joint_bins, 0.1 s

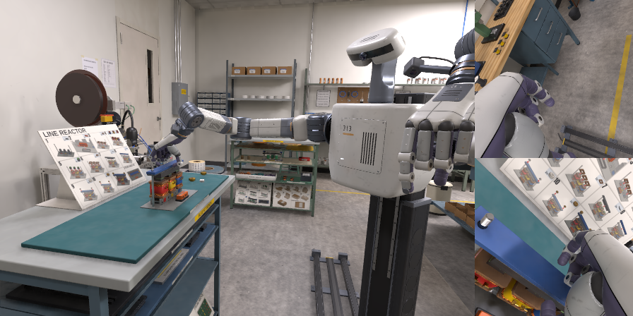R joints 80 62 -69 93 48 -96 62, 590 -466 990, -12 -12 -99, 74 -68 -1, 31, tips 16 15 107, 16 79 108, 6 43 74, -10 40 65, -21 39 58. L joints 126 81 -97 117 87 -84 36, 470 370 1124, 0 0 -100, -100 0 0, 45, tips 15 -6 124, 15 -88 126, 7 -44 74, -10 -40 66, -21 -39 60. Torso joints 646. Base. Camera 905 588 1223, -50 -85 -18, -87 50 2

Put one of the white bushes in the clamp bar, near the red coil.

132 129 131 125 130 124 125 81 128 128 128 128 128 128 128 128 128 128 128 128 128 128 128 128 128 128 128 128 128 128 119 128 128 128 128 128 128 128 128 128 128 128 128 128 128 128 128 128 128 128
